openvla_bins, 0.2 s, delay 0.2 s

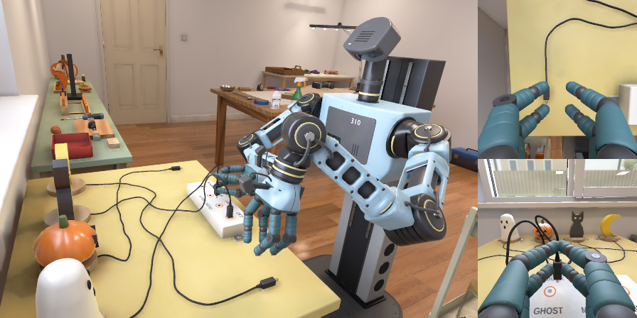R -48 59 800, -88 8 -46, -46 -34 82, 0, tips 19 -3 130, 19 6 132, -19 11 130, -19 -11 130. L 43 158 585, -31 93 22, -46 -34 82, 22, tips 19 19 131, 19 -19 131, -19 -19 131, -19 19 131. Base. Camera 1187, 7 -93 -35

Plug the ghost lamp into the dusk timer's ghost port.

128 128 128 128 128 128 0 128 128 128 128 128 128 128 128 128 128 128 128 128 130 123 134 133 116 50 128 128 128 128 128 128 128 128 128 128 128 128 128 128 128
